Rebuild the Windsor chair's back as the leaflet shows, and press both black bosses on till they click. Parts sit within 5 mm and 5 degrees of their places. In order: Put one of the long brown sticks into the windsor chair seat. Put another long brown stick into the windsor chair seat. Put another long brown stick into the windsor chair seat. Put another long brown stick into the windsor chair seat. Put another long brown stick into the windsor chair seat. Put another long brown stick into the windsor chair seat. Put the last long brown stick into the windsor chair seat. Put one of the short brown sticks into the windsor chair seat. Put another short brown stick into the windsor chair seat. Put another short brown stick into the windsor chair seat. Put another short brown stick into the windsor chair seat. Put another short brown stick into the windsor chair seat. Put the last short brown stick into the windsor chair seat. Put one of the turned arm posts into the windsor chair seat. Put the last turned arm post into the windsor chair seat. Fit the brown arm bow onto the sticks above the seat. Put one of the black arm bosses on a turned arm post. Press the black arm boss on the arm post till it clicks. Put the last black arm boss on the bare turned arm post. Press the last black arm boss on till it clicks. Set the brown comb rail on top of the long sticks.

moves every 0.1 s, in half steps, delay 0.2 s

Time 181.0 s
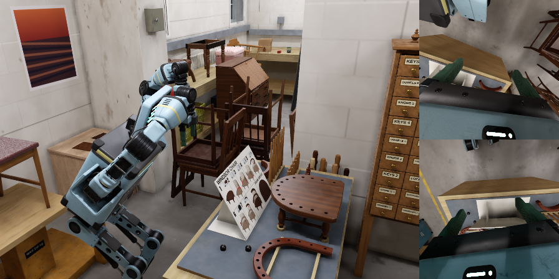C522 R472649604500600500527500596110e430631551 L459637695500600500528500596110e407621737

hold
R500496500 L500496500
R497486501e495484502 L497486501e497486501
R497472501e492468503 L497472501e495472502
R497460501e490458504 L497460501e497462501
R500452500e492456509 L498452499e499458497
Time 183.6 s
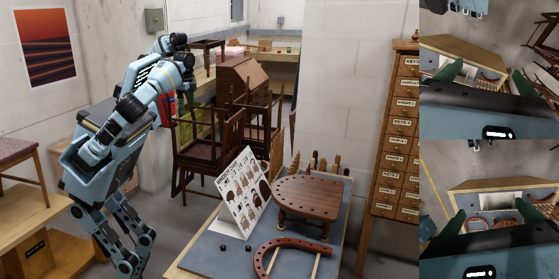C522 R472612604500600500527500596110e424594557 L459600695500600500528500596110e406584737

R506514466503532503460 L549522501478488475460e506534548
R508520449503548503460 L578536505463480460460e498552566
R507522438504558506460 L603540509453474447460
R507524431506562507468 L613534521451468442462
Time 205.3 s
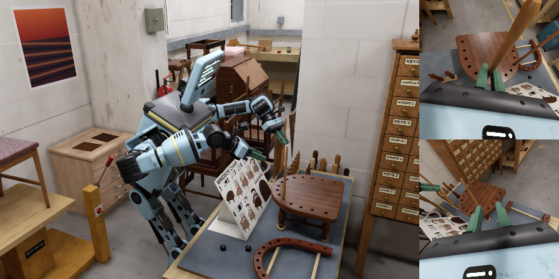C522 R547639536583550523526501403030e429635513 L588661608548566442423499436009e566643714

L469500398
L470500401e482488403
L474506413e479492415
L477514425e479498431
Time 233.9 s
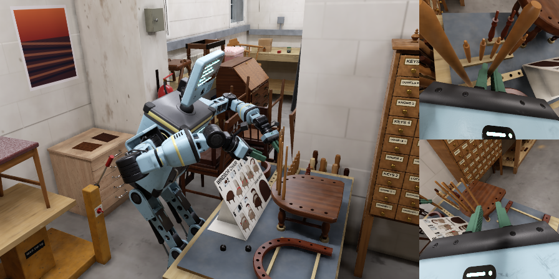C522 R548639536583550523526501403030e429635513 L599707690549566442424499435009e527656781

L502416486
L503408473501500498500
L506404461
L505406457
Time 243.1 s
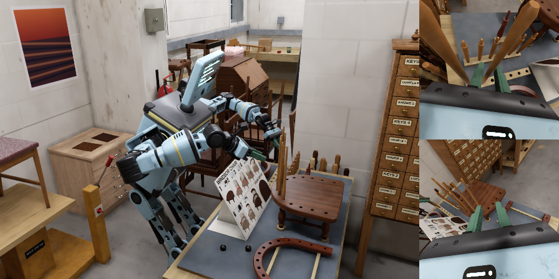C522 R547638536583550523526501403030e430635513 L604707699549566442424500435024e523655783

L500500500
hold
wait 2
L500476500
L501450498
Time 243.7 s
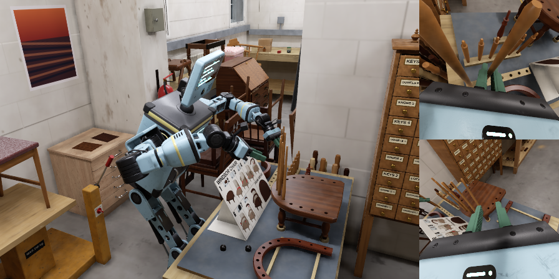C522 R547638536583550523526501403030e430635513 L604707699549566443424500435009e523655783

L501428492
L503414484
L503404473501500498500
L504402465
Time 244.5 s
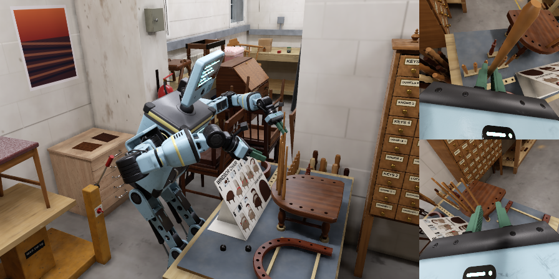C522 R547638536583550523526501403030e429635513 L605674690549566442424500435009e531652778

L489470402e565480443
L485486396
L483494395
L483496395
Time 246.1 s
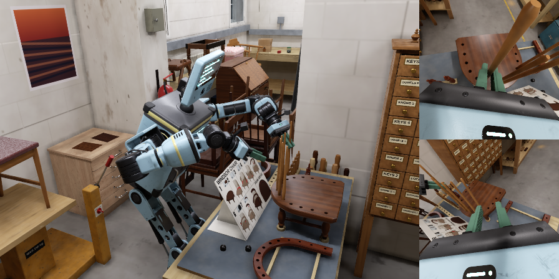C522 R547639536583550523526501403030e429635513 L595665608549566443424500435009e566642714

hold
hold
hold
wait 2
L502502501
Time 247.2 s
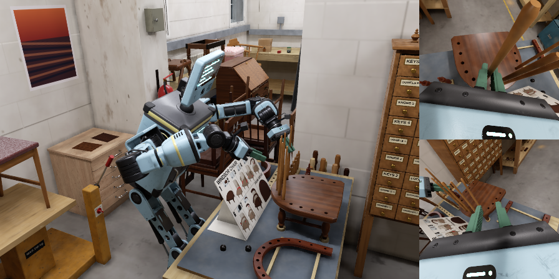C522 R548639536583550523526501403030e429635513 L595668606548566442423499436009e567644714

L500510500
L500510500
L500510500
L500510500
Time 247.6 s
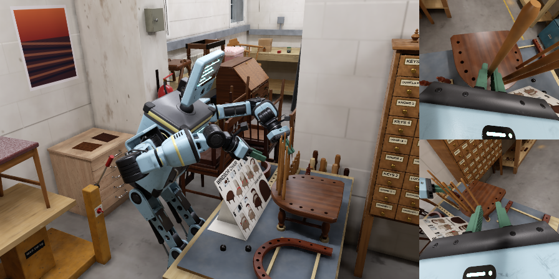C522 R547639536583550523526501403030e429635513 L595670606548566442423499436009e567645714

L500510500
L500508500
L498508499
L498510499
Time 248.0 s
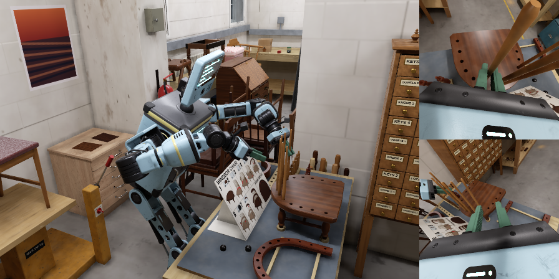C522 R547639536583550523526501403030e429635513 L595673606548566442423499436009e567646714

L500508500
hold
L500504500
hold
hold
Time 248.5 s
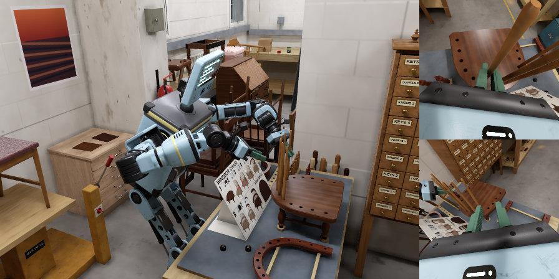C522 R547638536583550523526501403030e429635513 L595674606548566442423499436009e567647714

L500504500500500500515
hold
hold
hold
L494494508
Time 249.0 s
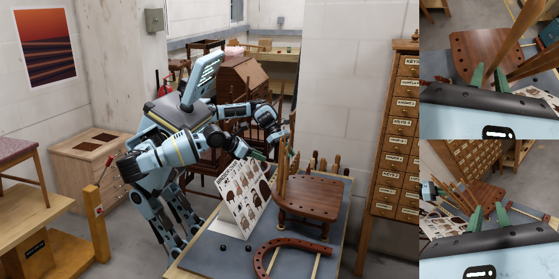C522 R548639536583550523526501403030e429635513 L595674606548566442423499436024e567647714

L484484523
L477476545e495484543
L476476568e490484565
L483486586e485496583
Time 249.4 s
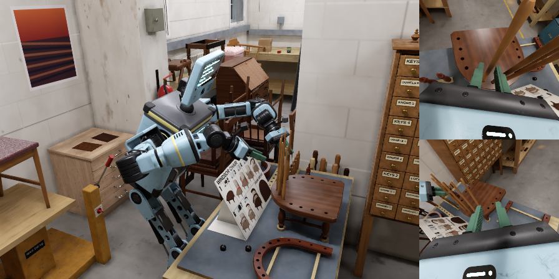C522 R548639536583550523526501403030e429635513 L592672610548566442423499436024e567647717

L494496597e477504595
L500502602e469504600
L504500604
L502502603
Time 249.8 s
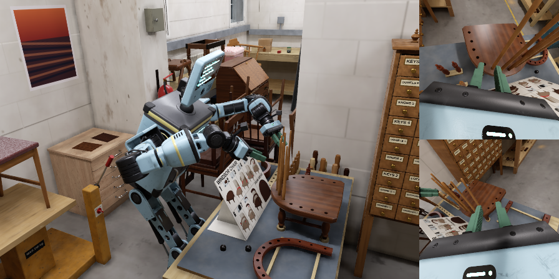C522 R547639536583550523526501403030e429635513 L589669629548565442423499436024e563645734

L502504603
L502502603
L502504603
L502502603
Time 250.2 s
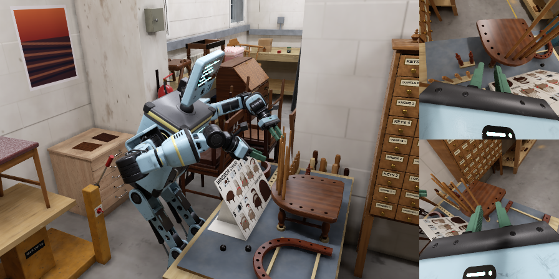C522 R547638536583550523526501403030e429635513 L589670655548565442423499436024e549648761

L502502603502498501500
L503502601
L503504601
L505508602
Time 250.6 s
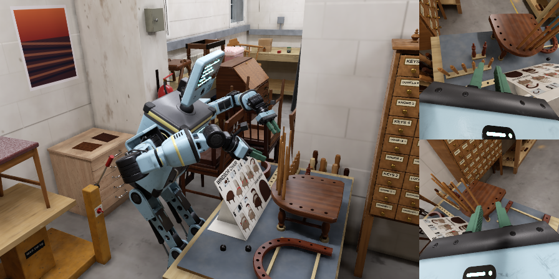C522 R547638536583550523526501403030e429635513 L589670678549566442424499435024e532651778

L510518600
L516532589e433512535
L525548576
L530562558
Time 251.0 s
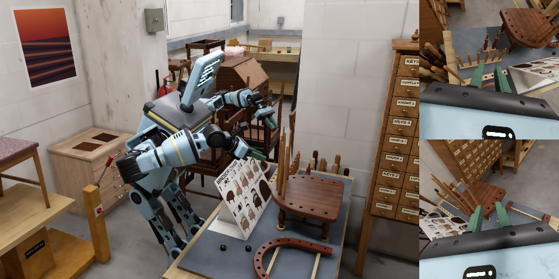C522 R547638536583550523526501403030e429635513 L590673697549566442424499435024e517652786

L533572544
L535576536
L534578532
L532570527
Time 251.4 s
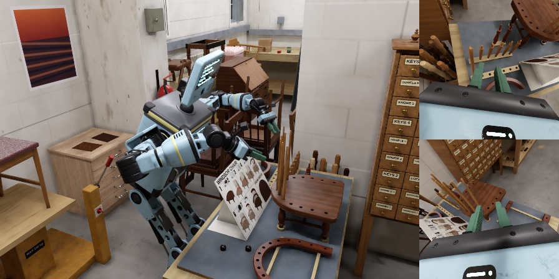C522 R547639536583550523526501403030e429635513 L598689710549566442424499435024e510653789

L524556521
L514536513
L507514505
hold
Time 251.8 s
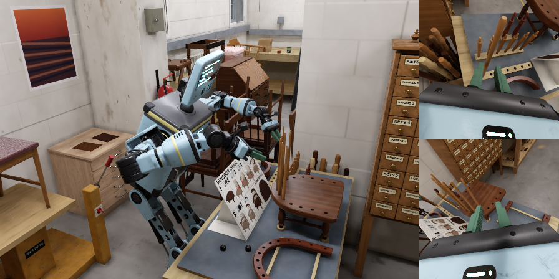C522 R548639536583550523526501403030e429635513 L603701715549566442424500435024e512654788

hold
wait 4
L510512487
L519522475
L523526471498500499500
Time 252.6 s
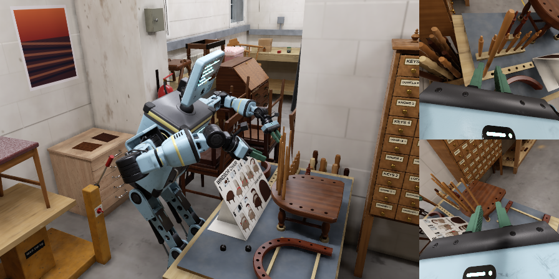C522 R547638536583550523526501403030e429635513 L603702715549566443424500435024e514654787

L524522475498500499500
L513514484
hold
hold
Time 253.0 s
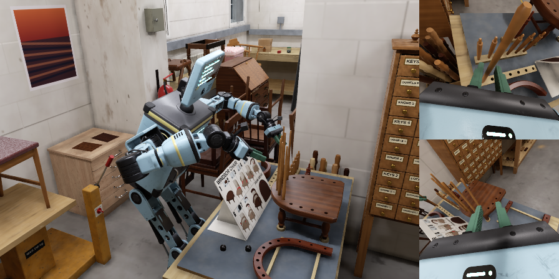C522 R548639536583550523526501403030e429635513 L608707710549565442424499435024e519654785

L500500500500500500476
hold
hold
hold
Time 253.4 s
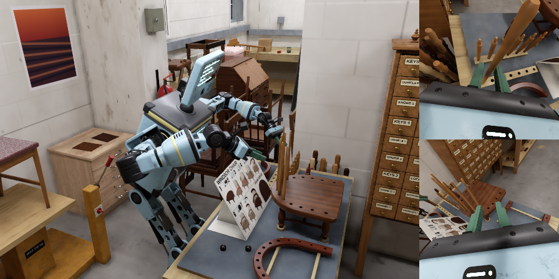C522 R547638536583550523526501403030e429635513 L608707709549565442424500435024e520655784

hold
hold
L500478500
L500452500
L500430494
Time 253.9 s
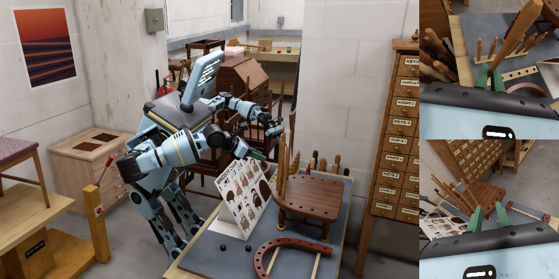C522 R547638536583550523526501403030e429635513 L608707709549565442424500435009e520655784

L501418487
L504410476
L506408466
L506404461
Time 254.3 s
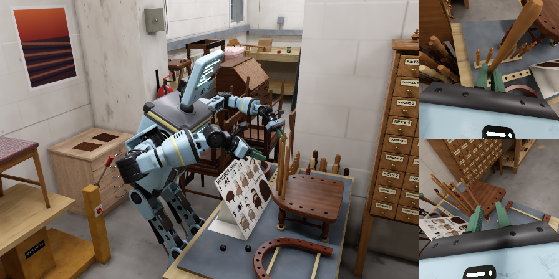C522 R547638536583550523526501403030e429635513 L608693708549565442424499435009e520654785

L505408458
L502420444
Re499500502 L498436428500502500500e552480463
L496458412500504500500
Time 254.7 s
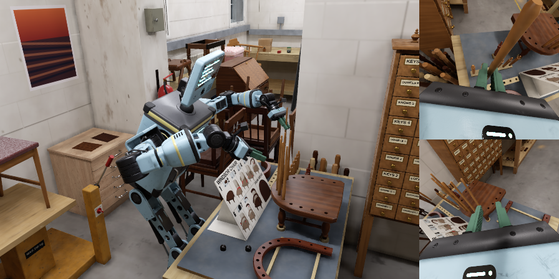C522 R547638536583550523526501403030e429635513 L610671698549565442424499435009e529651779

L494476400501504498500
L492494397500504500500
L490496396498506499500
L491496398
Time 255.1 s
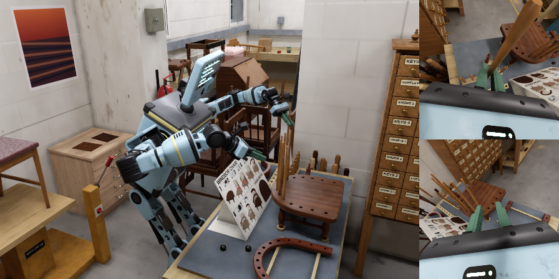C522 R547638536583550523526501403030e429635513 L609663681547566441422499437009e539648772

L491496398500504500500
L490496396500506500500e549480430
L492496397
L492496397498504499500
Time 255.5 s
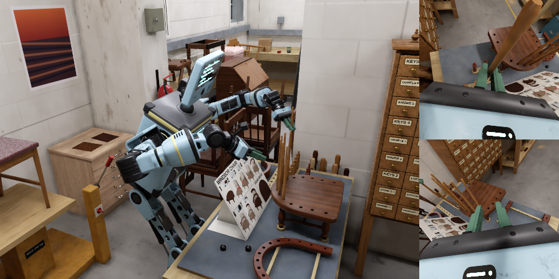C522 R547638536583550523526501403030e429635513 L608662655544565439420499440009e553644754

L491498398500506500500
L491496398
L490498400498504499500e525484415
L490504411498504499500
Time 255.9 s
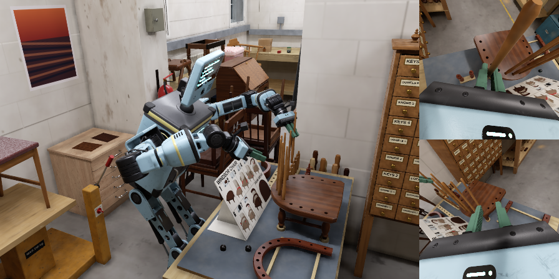C522 R548639536583550523526501403030e429635513 L606662635542565437418499443009e560642741

L491512424
L492524447
L493526465
L496516483
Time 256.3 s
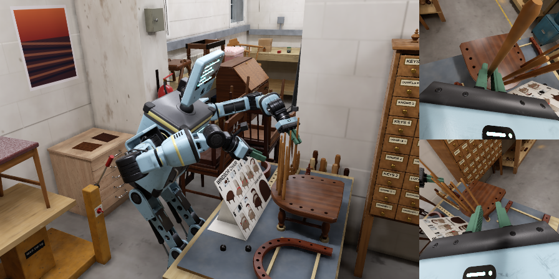C522 R547639536583550523526501403030e429635513 L604664613541565436416499445009e565640721

L498506495500502500500
hold
hold
hold
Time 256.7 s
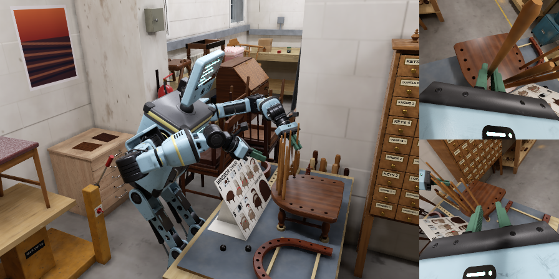C522 R547639536583550523526501403030e429635513 L604667610541565436416499445009e566641719

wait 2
L500502500
L500506500500498500500
L500508500
L500510500
L500510500
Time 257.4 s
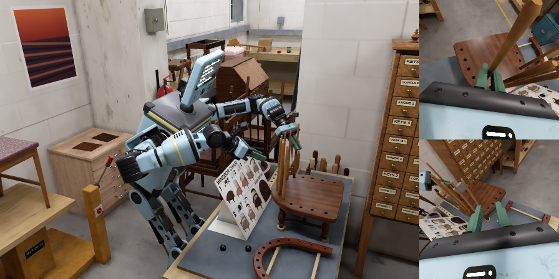C522 R547639536583550523526501403030e429635513 L604668610541565436417499445009e566642719

L500510500
L500510500
L500510500
L500510500
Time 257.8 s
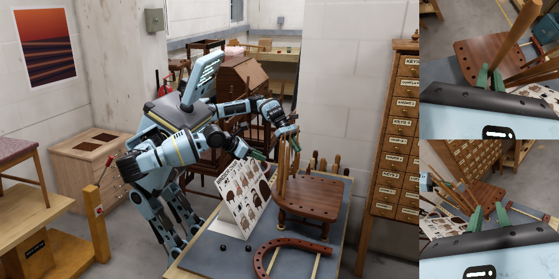C522 R547638536583550523526501403030e429635513 L604670610541565436417499445009e566643720

L500510500
L500510500
L500510500
L500510500
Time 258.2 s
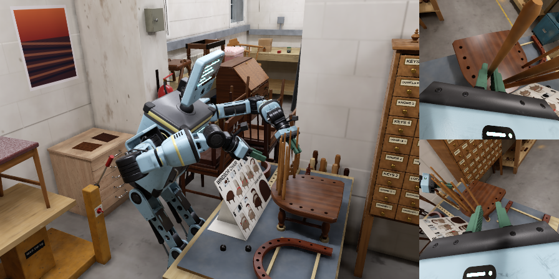C522 R547639536583550523526501403030e429635513 L604672610541565436417499445009e566644720

L500508500
L500506500
hold
hold
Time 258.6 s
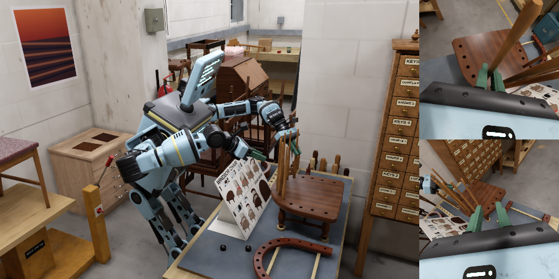C522 R547639536583550523526501403030e429635513 L604674610541565436417499445009e566645720

L500502500
L500506500
L500510500
L500514500
L500500500
hold
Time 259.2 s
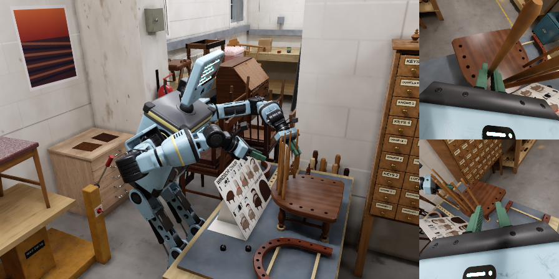C522 R547638536583550523526500403030e429635513 L603674610541565436417499445009e566645720

hold
hold
L500500500
hold
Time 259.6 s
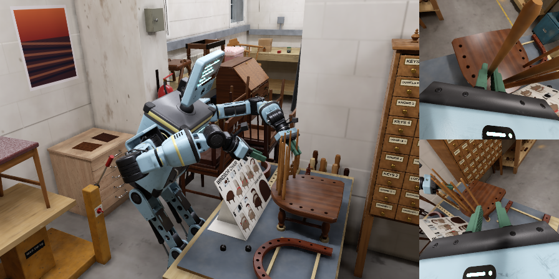C522 R548639536583550523526501403030e429635513 L604674610541565436417499445009e566645720

L500500500500500500515
hold
hold
hold
R497502512500498500500 L493494510
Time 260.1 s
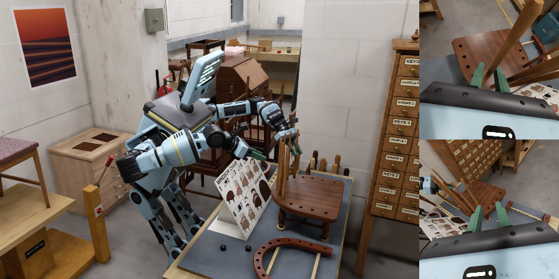C522 R547638536583550523526501403030e429635513 L604674610541565436417499445024e566645720

R491506531499494502500 L484482528
R483508556498488504500 L477478553500498500500
R475510579498484506500 L480486578500492500500
R472514592498482506500 L486500596502488501500
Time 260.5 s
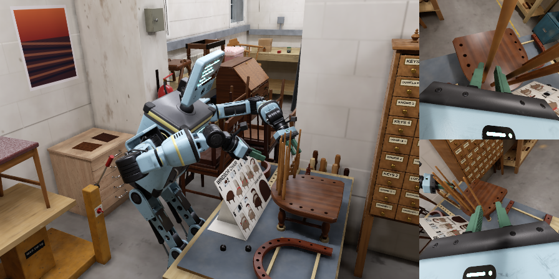C522 R547639539583551524528500404030e429635513 L602672613541565436417499445024e566645723

R473516599498482506500 L492510605502484501500e471504590
R478514599498482506500 L496526607500482500506e464508589
R482512599498484504500 L495544600500484500500
R489510597498488504500 L492566581500486500500
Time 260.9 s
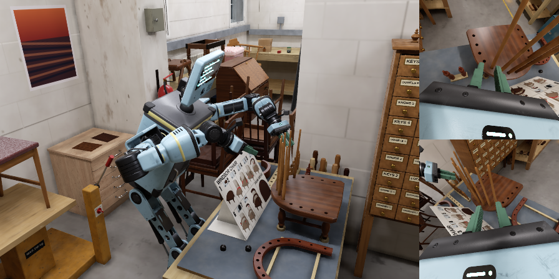C522 R540642561576555534541500409030e431633514 L598672635548565441423499436024e559645746

R497504594498490504500 L490586554500490500500
R505502591 L488602528
R510502589502496501500 L488610508500498500500e495538507
R513500588 L492608499
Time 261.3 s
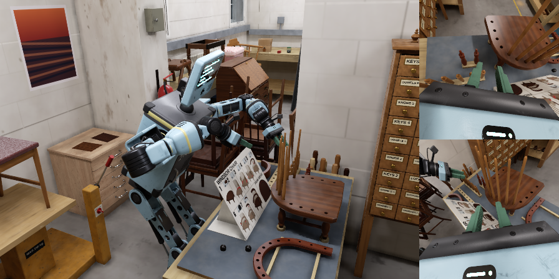C522 R538644581572558540549500413030e439627516 L596688651553565446429500430030e553654757

R516500585 L496604494
R513498577e565478525 L506600492501500503500
R511498561e557492520 L517594490
R507500535 L521578491
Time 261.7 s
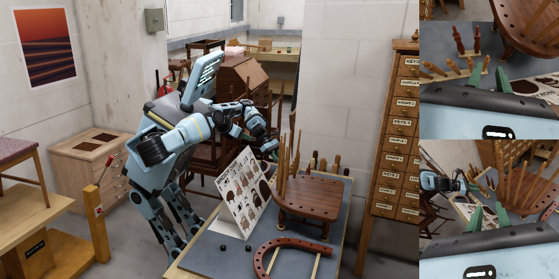C522 R541644598571557541550500413030e449621520 L594709651554565446429500429030e553661756

R503500514 L518564493
L513540495
L505516498
L502502501
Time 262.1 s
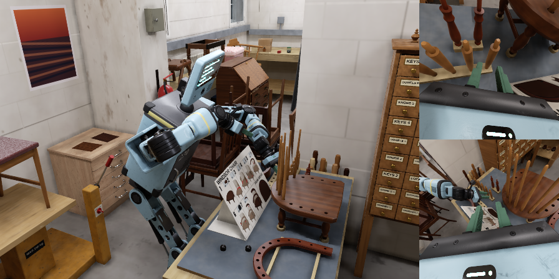C522 R542644607571557541549500413030e458619523 L598727649553566447429500429030e554669751

hold
hold
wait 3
L510512487500498500500e510502482
L522524474e516508468
